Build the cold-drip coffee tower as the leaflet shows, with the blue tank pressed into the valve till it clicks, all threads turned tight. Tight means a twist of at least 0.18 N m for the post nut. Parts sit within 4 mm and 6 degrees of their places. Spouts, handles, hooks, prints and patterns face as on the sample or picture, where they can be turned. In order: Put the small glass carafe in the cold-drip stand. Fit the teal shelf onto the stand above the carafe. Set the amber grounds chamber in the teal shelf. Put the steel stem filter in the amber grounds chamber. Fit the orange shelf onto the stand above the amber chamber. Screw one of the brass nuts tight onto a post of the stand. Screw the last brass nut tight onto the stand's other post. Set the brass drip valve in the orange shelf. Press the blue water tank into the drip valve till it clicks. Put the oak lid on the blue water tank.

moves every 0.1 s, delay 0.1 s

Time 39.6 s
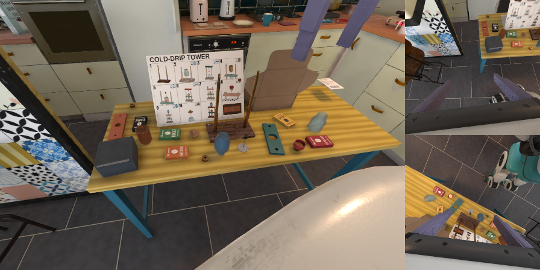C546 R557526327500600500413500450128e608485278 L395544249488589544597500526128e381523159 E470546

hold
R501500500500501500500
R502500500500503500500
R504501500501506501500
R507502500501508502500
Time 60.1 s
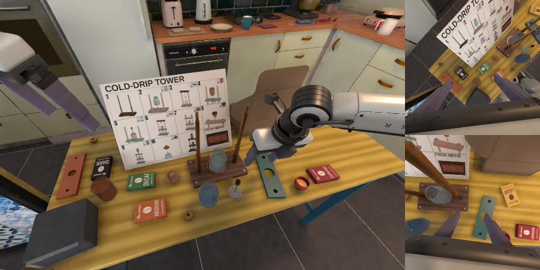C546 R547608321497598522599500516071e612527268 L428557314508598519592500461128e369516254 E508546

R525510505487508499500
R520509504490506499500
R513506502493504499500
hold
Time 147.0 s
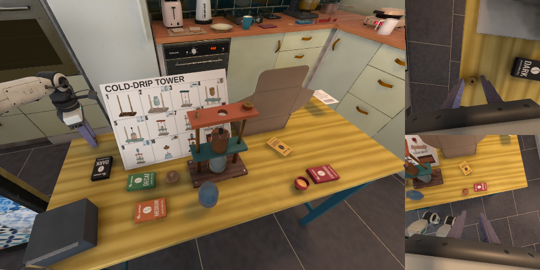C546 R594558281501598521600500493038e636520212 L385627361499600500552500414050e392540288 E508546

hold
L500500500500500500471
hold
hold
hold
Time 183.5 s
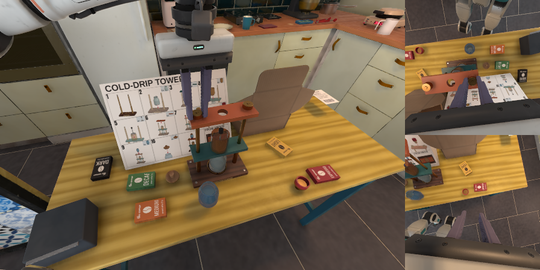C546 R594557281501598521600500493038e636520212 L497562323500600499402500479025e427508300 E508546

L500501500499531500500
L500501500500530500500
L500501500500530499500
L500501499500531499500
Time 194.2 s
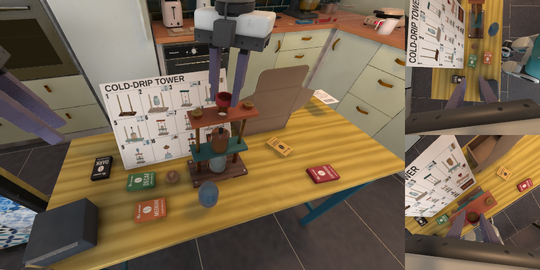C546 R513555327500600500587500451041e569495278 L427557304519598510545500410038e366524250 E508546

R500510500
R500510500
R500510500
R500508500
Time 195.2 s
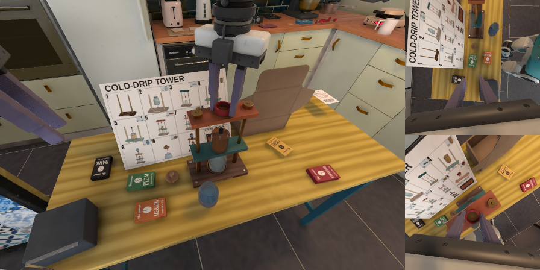C546 R513562327500600500587500451041e570498279 L427557304519598510545500410038e366524250 E508546

R500500500500500500540
R500500500500500500540
R500500500500500500540
R500500500500500500525
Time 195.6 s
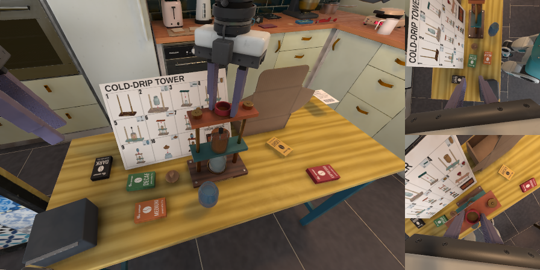C546 R513562328500600500588500452058e570498279 L427557304519598510544500410038e366524250 E508546

hold
hold
R500495500
R500487500
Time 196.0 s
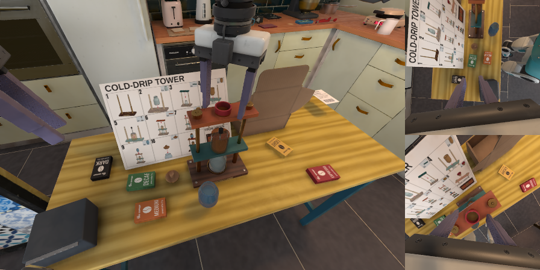C546 R513562328500600500588500452083e570498279 L427557304519598510544500410038e366524250 E508546

R500480497500496500500
R499476492500488500500
R500483487500480500500
R500498482500472500500
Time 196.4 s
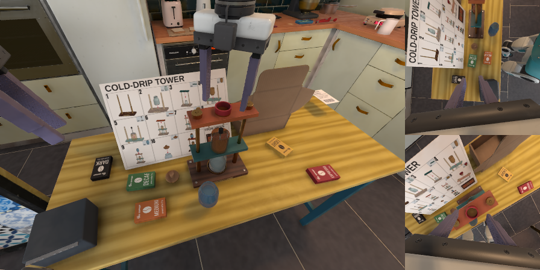C546 R513554326500600500591500459083e570495277 L427557304519598510544500410038e366524250 E508546

R500509480500468500500e516500497
R499513479500468500500
R499512478500468500500
R499512479499468500500
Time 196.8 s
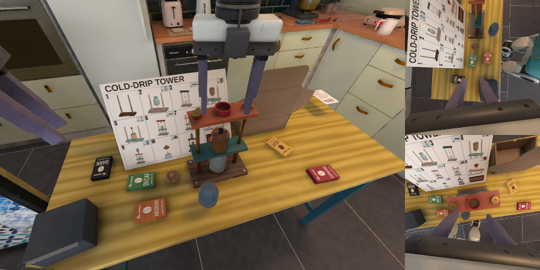C546 R513556318500600500600500504083e576495276 L427557304519598510544500410038e366524250 E508546

R499512479499467500500
R499512479500467501500
R500512479500468501500
R499512479499468500500
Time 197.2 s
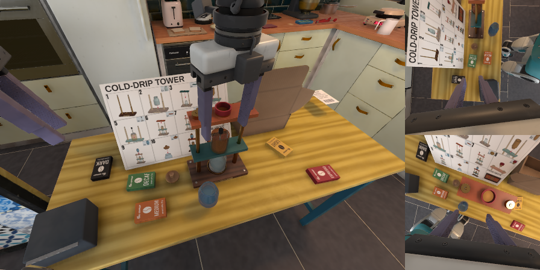C546 R513561308500600500586500551083e581499277 L427558304519598510544500410038e366524250 E508546

R499513481499468500500
R498514483500468500500
R498515485500467500500
R498515487499467500500e501509503
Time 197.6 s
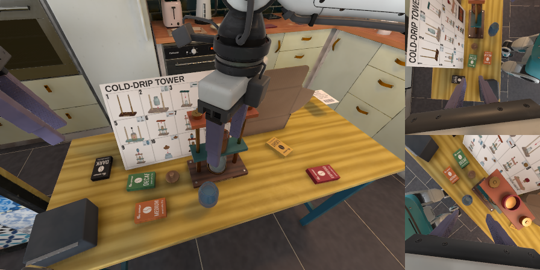C546 R512567300500600500551500586083e584504278 L427557304519598510545500410038e366524250 E508546

R497517490499468500500
R496518492500468500500
R495518494500468500500
R495519496500468500500
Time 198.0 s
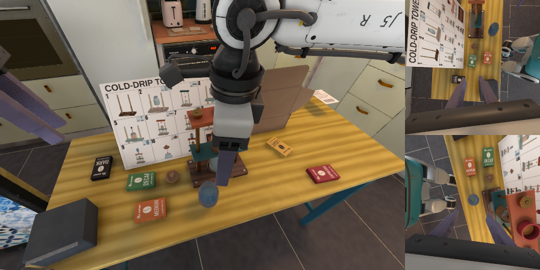C546 R511574295500600500504500600083e585508280 L427557304519598510545500410038e366524250 E508546

R495521499500467500500
R494522501500467500500
R494522502500468500500
R494523503500468500500
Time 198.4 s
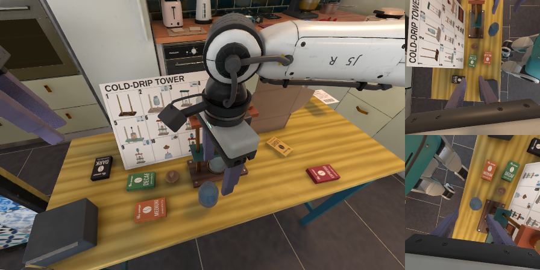C546 R508583294500600500455500589083e583516283 L427557304519598510545501410038e366524250 E508546

R494523503500468500500
R493522503500468500500
R494518503500473500500
R496514502500480500500
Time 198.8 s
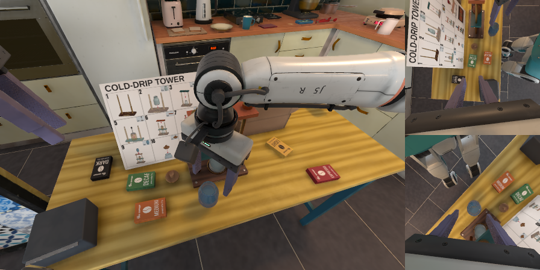C546 R506593295500600499418501558083e580523285 L427557304519598510544501410038e366524250 E508546

R498508502500488500500
R499503501
hold
hold
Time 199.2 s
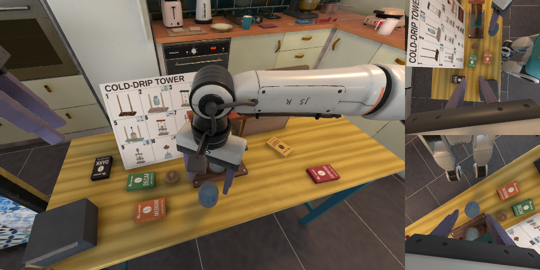C546 R504597296501600499408501540083e578526286 L427557304519598510544501410038e366524250 E508546

hold
R501508500
R501518499501500501500e502505500
R501527498
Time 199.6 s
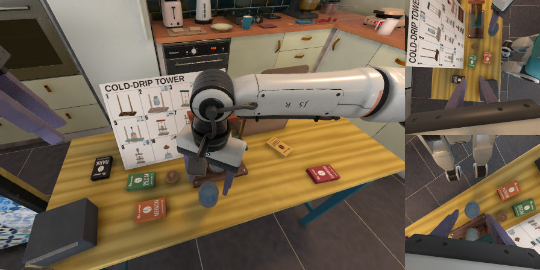C546 R505600296500600500409500541083e579526286 L427557304519598510545500410038e366524250 E508546

R500531499
R500530499
R500526499
R500520500
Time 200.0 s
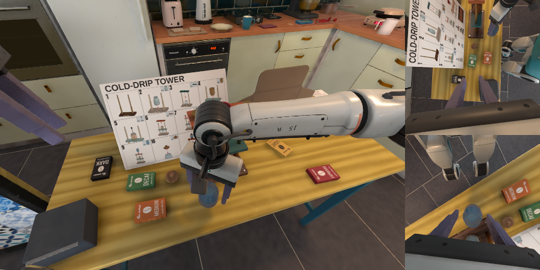C546 R505612295500600500409500540083e579532286 L427557304519598510544500410038e366524250 E508546

R500514500
R500507500
hold
hold
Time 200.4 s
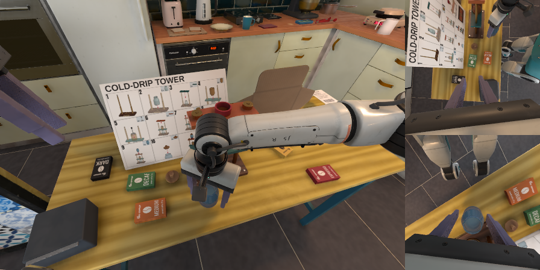C546 R505618296500600500409500540083e578536286 L427557304519598510545500410038e366524250 E508546

R500500500
R500500500500500500470
hold
hold
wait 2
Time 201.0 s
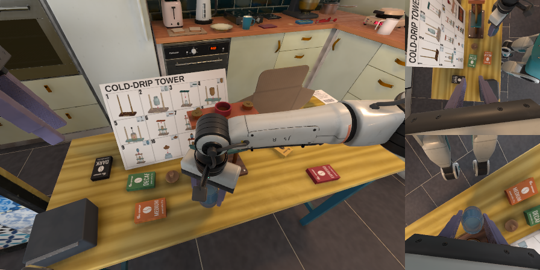C546 R505618296500600500409500540058e578536286 L427557304519598510544500410038e366524250 E508546

hold
R500499500500500500494
R500494500
R500487500
R500477500
R499468500
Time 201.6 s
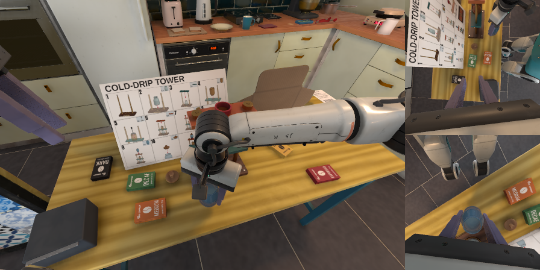C546 R505615295500600500409500540058e579534286 L427557304519598510544500410038e366524250 E508546

R500461500
R500456500
R501454501500501500500
R503453503500503500500
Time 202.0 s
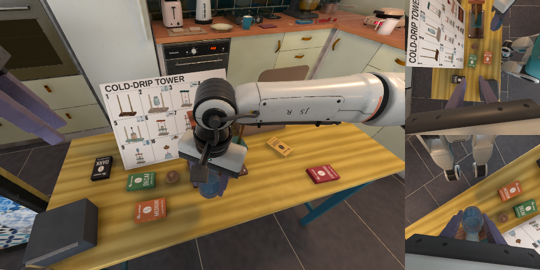C546 R505599295500600500409499540058e580526286 L427557304519598510544500410038e366524250 E508546

R506453505500506500500
R508452506499508500500
R510452508499510500500
R512452509500512499500
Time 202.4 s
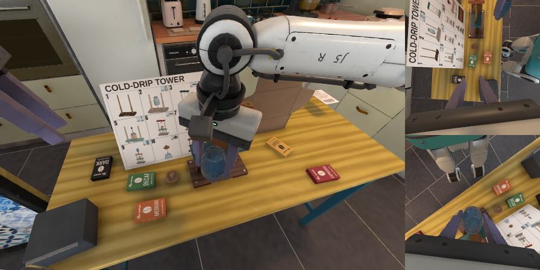C546 R507578297499600500412499548058e581516283 L427557304519598510544500410038e366524250 E508546

R512452510500512499500e502473490
R511452512500513500500
R511455517500515500500e497472488
R511460524500516500500e493471488
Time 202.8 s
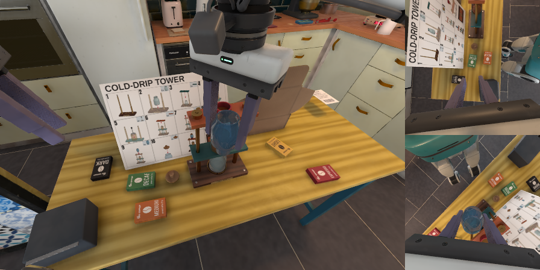C546 R512556302500600500423500563058e582505279 L427557304519598510545500410038e366524250 E508546

R509469531500516499500e488479492
R507480536501517499500e482483496
R504493540501516500500e480491500
R502501540501514500500
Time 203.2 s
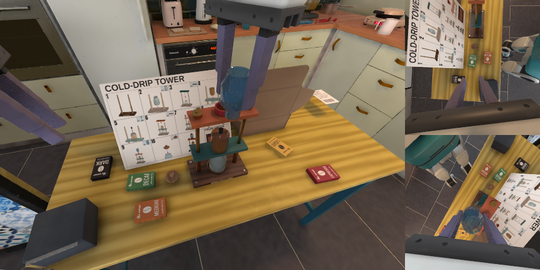C546 R516542315500600499441501581058e577495276 L427557304519598510544501410038e366524250 E508546

R500506532501511500500
R499507521501507500500
R500504510
hold
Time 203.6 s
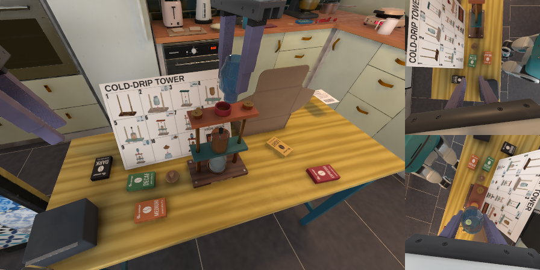C546 R517544328500600499455500589058e569496278 L427557304519598510545501410038e366524250 E508546

hold
hold
R494502497500500500490
R489504495
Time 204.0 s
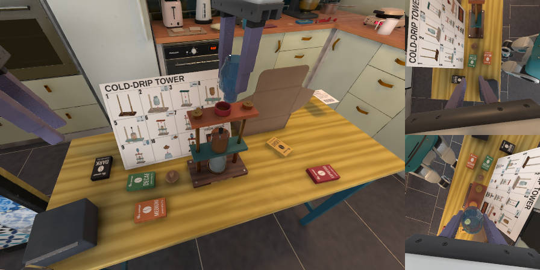C546 R517544329500600500456500590058e569496278 L427557304519598510544501410038e366524250 E508546

R489505495501500499500
R494506497
R498507499
R500507500
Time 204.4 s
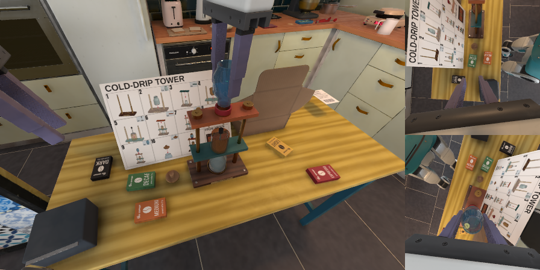C546 R513546327501600501456499590058e567497279 L427557304519598510545500410038e366524250 E508546

R500507500
R500507500
R500507500
R500507500
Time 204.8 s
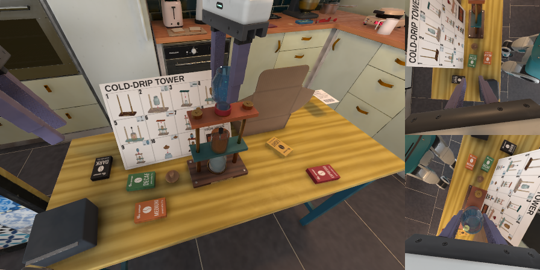C546 R513549327501600501456499590058e568498279 L427557304519598510544500410038e366524250 E508546

R500507500
R500508500
R500511500
R500513500499500500500
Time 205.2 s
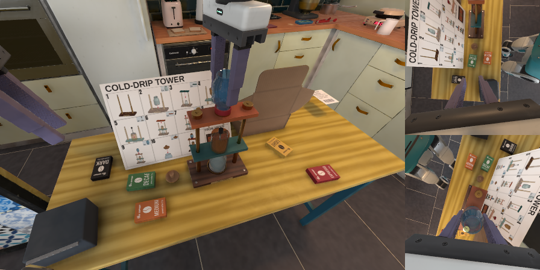C546 R513551327500600501456499590058e569499280 L427557304519598510544501410038e366524250 E508546

R500513500
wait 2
R500510500
R500507500
R500503500
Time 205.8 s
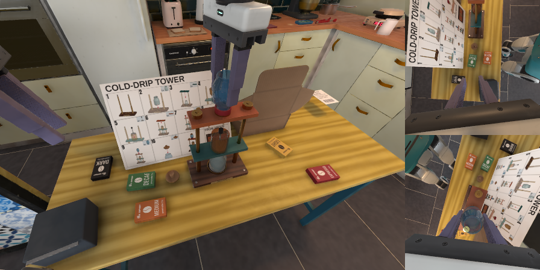C546 R513551328500600501456499590058e569499280 L427557304519598510544501410038e366524250 E508546

R500501500
R500500500
hold
hold
R500500500500500500514 L505505501500502500500
